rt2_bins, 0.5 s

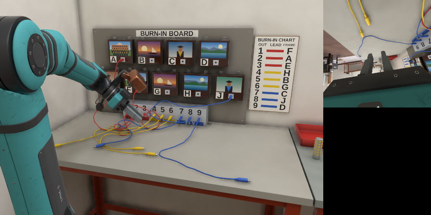R 512 28 931, 27 -67 -69, 93 36 1, 24. Camera -325 -465 1277, 86 41 -30, 43 -90 -1

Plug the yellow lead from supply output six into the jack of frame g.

0 112 97 91 129 127 108 198
